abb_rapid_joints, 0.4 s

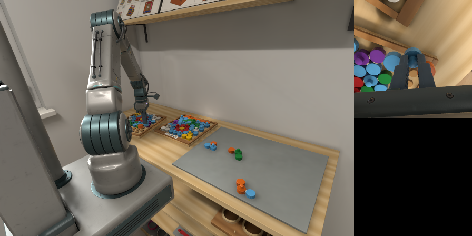R joints -50 39 -7 104 8 38 88, 424 354 86, -1 0 -100, -77 -64 1, 13. Torso joints 540. Base. Camera -123 -471 524, 63 66 -41, 69 -72 -9
MoveAbsJ [-49.7,38.8,-7.4,104.0,7.8,38.2,87.9], vmax, fine, tool0;
g_MoveTo 12.5;
Set_torso [540.3];
Set_base [0.0,0.0,0.0];

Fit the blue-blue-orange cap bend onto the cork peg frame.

MoveAbsJ [-52.7,42.5,-7.0,98.9,8.2,39.2,96.0], vmax, fine, tool0;
g_MoveTo 0.0;
